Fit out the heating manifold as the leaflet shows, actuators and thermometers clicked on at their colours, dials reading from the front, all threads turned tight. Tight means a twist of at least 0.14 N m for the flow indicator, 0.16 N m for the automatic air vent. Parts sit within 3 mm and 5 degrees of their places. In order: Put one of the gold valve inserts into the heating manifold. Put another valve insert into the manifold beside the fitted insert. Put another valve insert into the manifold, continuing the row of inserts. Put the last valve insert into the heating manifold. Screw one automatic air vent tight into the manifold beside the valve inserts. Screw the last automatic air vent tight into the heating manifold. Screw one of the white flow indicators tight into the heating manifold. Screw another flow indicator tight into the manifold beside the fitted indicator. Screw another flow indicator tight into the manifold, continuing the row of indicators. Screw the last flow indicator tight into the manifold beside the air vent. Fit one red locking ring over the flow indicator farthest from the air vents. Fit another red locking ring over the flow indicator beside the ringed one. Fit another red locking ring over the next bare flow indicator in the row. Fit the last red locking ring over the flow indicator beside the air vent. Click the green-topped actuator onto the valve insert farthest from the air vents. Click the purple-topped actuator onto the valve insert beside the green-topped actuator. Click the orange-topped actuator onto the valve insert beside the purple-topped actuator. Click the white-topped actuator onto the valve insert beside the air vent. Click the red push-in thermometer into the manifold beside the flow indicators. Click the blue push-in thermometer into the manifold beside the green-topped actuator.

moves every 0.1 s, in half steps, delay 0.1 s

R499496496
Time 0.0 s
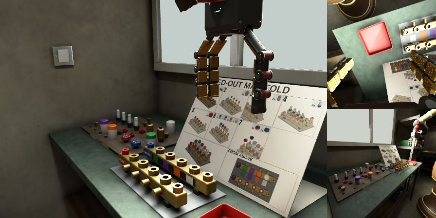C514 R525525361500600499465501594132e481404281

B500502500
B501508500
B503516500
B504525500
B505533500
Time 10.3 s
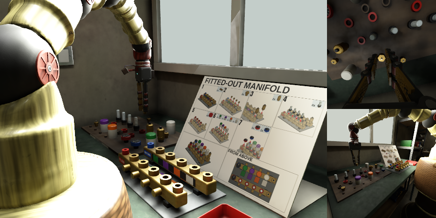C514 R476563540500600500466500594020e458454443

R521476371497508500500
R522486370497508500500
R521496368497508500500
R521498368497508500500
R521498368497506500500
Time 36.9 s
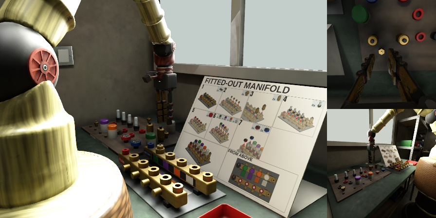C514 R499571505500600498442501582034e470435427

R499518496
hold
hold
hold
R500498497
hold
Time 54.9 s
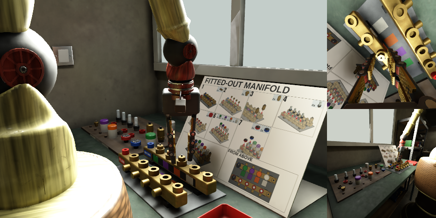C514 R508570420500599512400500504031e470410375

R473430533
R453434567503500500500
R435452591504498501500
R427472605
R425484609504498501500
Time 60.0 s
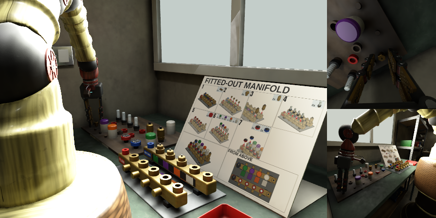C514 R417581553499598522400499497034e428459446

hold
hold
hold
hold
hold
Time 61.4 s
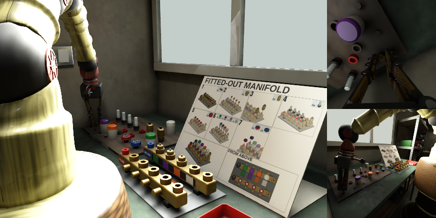C514 R417581553499598522400499497020e428459446

R504436487
R514424475
R535422445500498500500
R556436415
R569454394
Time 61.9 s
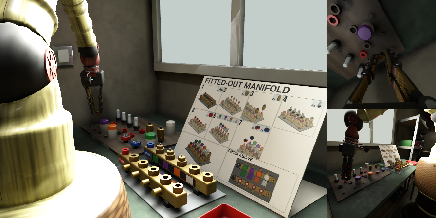C514 R422565545498597522400499496020e431446439

R573470387499498499500
R575486385
R576492387
R575494385497498500500
R575494385
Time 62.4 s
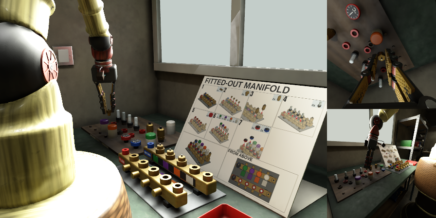C514 R442559516498597523400499495020e441426420

R576494384499498499500
R578494382497498497500
R576494384497498497500
R575494385499498499500
R576496384497498500500
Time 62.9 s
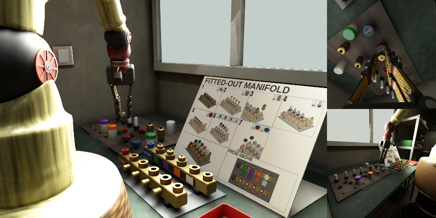C514 R462558486498597523400500492020e449415401

R578494385499498499500
R576496384499498499500
R576494384499498499500
R578494382
R578494382497498497500
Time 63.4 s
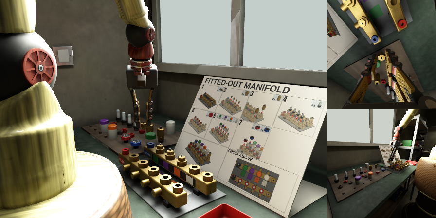C514 R482557456497597523401499490020e456408382

R578496385497498497500
R578498385496498499500
R578500385496498499500
R578502385497498497500
R571510392
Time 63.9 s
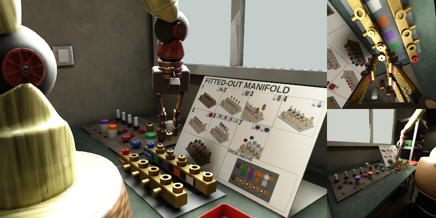C514 R502557426496597523401499488020e459407366

R562518404
R547526428496498499500
R532530450
R518528473499500499500
R507520487
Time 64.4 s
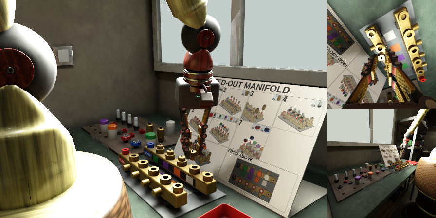C514 R514562408496597522401499486020e465409362

hold
R500500497
hold
R500498497
hold
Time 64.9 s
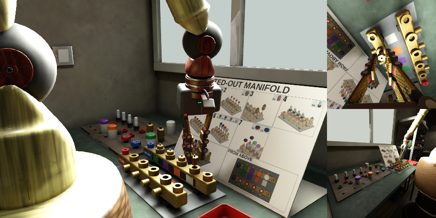C514 R516565407497598522401500487020e467411362

hold
hold
hold
R500498500
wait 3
R499500499
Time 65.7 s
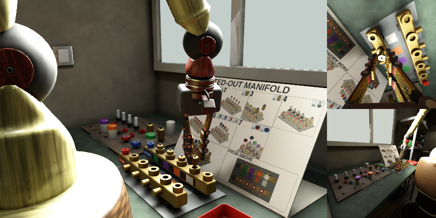C514 R516565407497598522401500487020e467411362

R499504499
R499508499
R499508499
R499510499
R497512497
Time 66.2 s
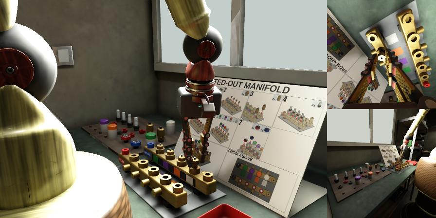C514 R516568407497598522401500487020e468412363

R499510496
R500508497
hold
hold
R497500497500500500511
hold
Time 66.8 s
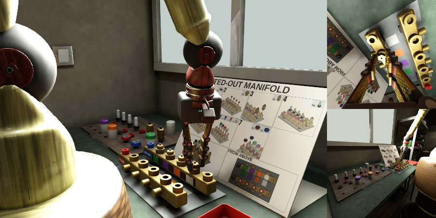C514 R516570407497597522401500487020e470414364

hold
hold
hold
hold
R500496497
hold
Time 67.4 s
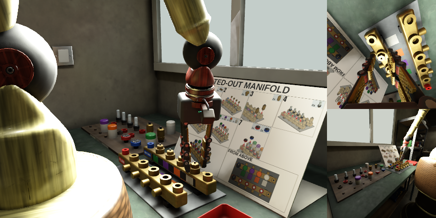C514 R516570407497598522401500487031e470414364

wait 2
R499482499
R496466501500500500510
R490444518500496500500
R480434540500488500500
R470440575500476500500
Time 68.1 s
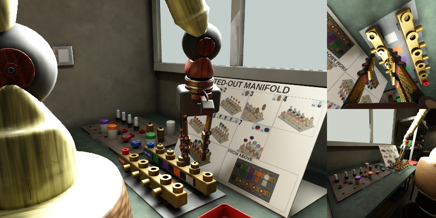C514 R515564409496598522401499486031e466411363

R459458603500466500500
R456476620499460501500
R456488626497460500500
R459496629494458497500
R461500630492458494500
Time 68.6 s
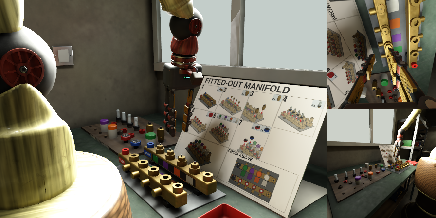C514 R506555435491598517409499458038e464409372

R463502630490458493500
R466504630490458493500
R472508630493458493500
R475512627494460492500
R478518613494464492500
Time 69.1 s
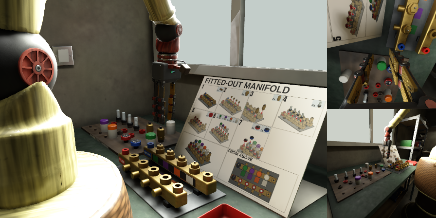C514 R497556470494600504431498427041e466417397

R483520596497470492500
R489526571500478494500
R493528547501488496500
R497524523501494499500
R500516508
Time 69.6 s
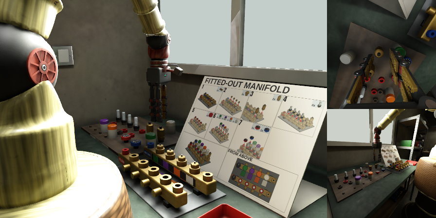C514 R493562493499600498450498414041e465429415

R500508500
hold
hold
hold
R499506499
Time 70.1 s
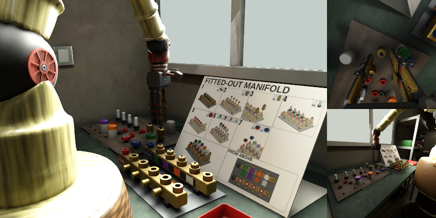C514 R493566495500600499451499413041e466431417

R499518499
R499528496
R500530497
R500528497
R499524499
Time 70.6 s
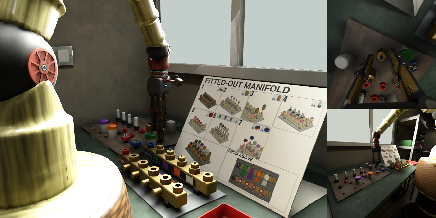C514 R493573495499600499451499413041e466434420

R497516497
R499508496
R500502497
hold
hold
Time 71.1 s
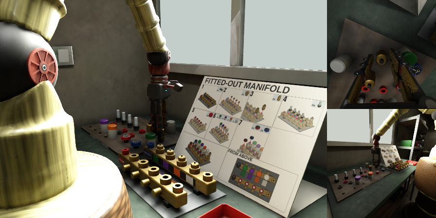C514 R493577495500600499451499413041e467436421

R497494497500500500478
hold
hold
hold
hold
hold
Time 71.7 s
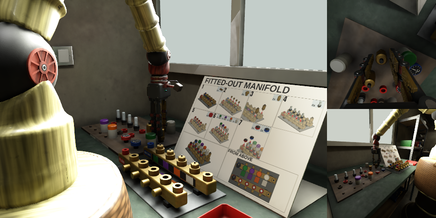C514 R493576495499600499451499413039e467436421

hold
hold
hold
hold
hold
